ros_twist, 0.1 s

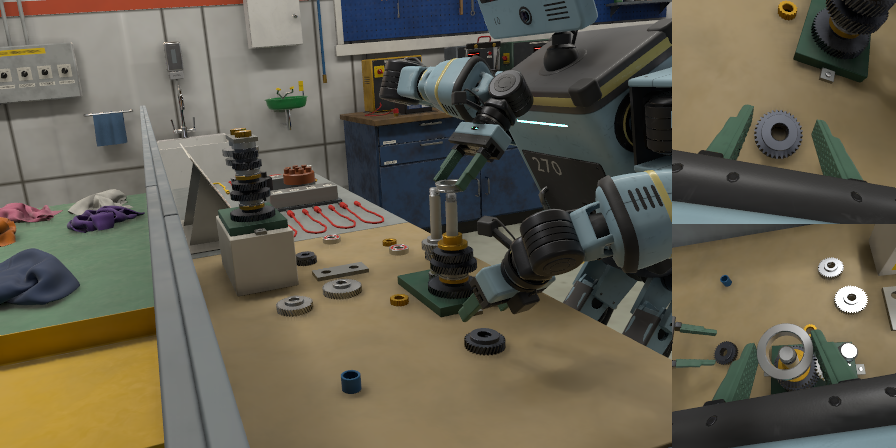R 435 92 242, 70 10 -70, 15 -99 1, 57. L 492 298 71, 7 -70 -71, -99 -11 0, 64. Base. Camera 969 1089 475, -28 -92 -26, -95 31 -8

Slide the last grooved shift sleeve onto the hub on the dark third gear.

right_twist: {linear: {x: 0.001, y: -0.002, z: -0.089}, angular: {x: 0.00, y: 0.00, z: 0.00}}
right_gripper: {position: 0.045}
left_twist: {linear: {x: 0.000, y: 0.000, z: 0.000}, angular: {x: 0.00, y: 0.00, z: 0.00}}
left_gripper: {position: 0.064}
cmd_vel: {linear: {x: 0.000, y: 0.000}, angular: {z: 0.00}}
